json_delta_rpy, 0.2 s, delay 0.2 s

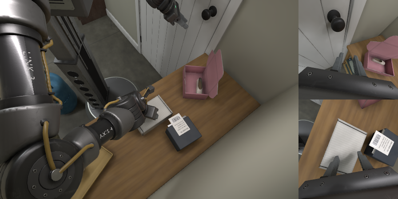R 334 -369 101, 30 16 -94, 92 -30 24, 56. L 496 86 214, 75 4 -66, 6 -100 0, 30. Base. Camera 329 -600 767, 0 42 -91, 100 4 2

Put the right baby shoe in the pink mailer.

{"right": {"position": {"x": -36.3, "y": -31.0, "z": -0.2}, "rotation": {"roll": 0.1, "pitch": 0.5, "yaw": -2.3}}}
